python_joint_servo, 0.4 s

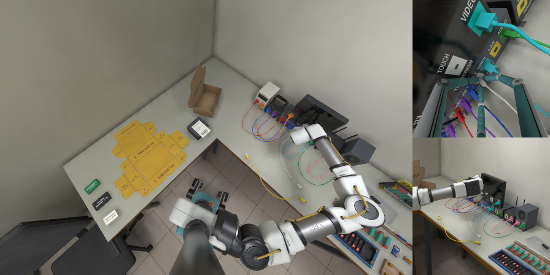R joints 116 51 -120 84 -117 53 68, 791 -383 46, 62 -25 -74, -69 26 -67, 19, tips 0 -13 198, 15 8 200, -16 9 200. Torso joints 234. Base. Camera 160 17 931, 34 16 -93, 42 -91 0
arm.servo_j([2.032, 0.893, -2.088, 1.467, -2.048, 0.930, 1.180])
arm.gripper.move(0.019)
arm.move_thumb(0.000, -0.013, 0.198)
arm.move_index(0.015, 0.008, 0.200)
arm.move_middle(-0.016, 0.009, 0.200)
torso.move(0.234)
base.move(0.000, 0.000, 0.000)

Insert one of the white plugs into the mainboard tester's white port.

arm.servo_j([2.126, 0.956, -2.084, 1.574, -2.029, 1.013, 1.168])
arm.gripper.move(0.027)
arm.move_thumb(0.000, -0.026, 0.201)
arm.move_index(0.015, 0.008, 0.199)
arm.move_middle(-0.015, 0.009, 0.200)
